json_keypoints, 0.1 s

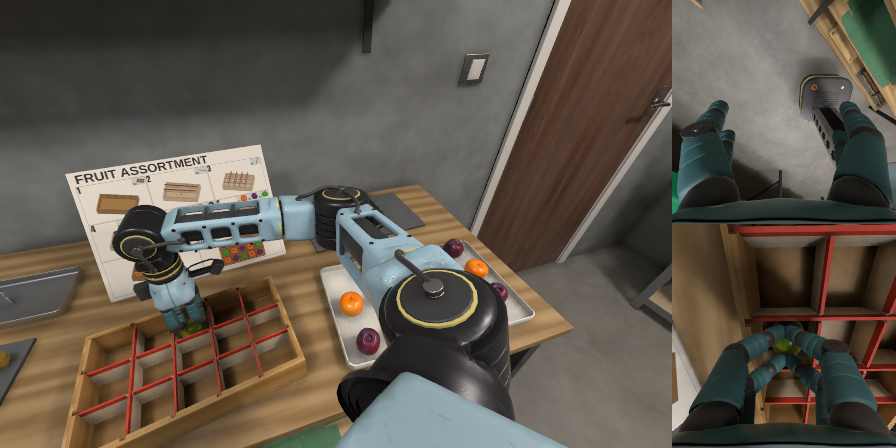R 503 -237 60, 0 0 -100, -80 60 0, 0, tips 19 -5 131, 19 6 131, -19 7 130, -19 -4 130. L 320 385 297, 0 0 -100, 0 -100 0, 112, tips 19 66 131, 19 -66 131, -19 -66 131, -19 66 131. Base. Head -62 38. Camera 92 -76 557, 37 -70 -61, -89 -46 0
{"right": {"points": [503.7, -236.5, 179.6, 511.5, -242.9, 59.6, 495.5, -231.0, 59.6], "thumb": [18.9, -4.9, 131.2], "index": [18.6, 6.1, 131.0], "middle": [-18.6, 7.2, 130.2], "ring": [-18.6, -4.2, 130.2]}, "left": {"points": [320.5, 385.2, 416.5, 320.4, 319.1, 296.7, 320.4, 450.8, 296.4], "thumb": [18.6, 66.1, 131.0], "index": [18.6, -66.1, 131.1], "middle": [-18.6, -66.1, 131.1], "ring": [-18.6, 66.1, 131.0]}, "base": [0.0, 0.0, 0.000], "head": [-1.089, 0.660]}

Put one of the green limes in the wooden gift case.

{"right": {"points": [503.9, -236.5, 177.9, 512.0, -242.9, 57.9, 496.0, -231.0, 57.8], "thumb": [18.9, 3.8, 127.2], "index": [18.6, -7.9, 124.4], "middle": [-18.6, -3.7, 125.3], "ring": [-18.6, 7.2, 124.5]}, "left": {"points": [321.1, 385.1, 416.5, 320.9, 318.9, 296.7, 320.9, 450.6, 296.4]}, "base": [0.3, 0.1, 0.000], "head": [-1.086, 0.660]}
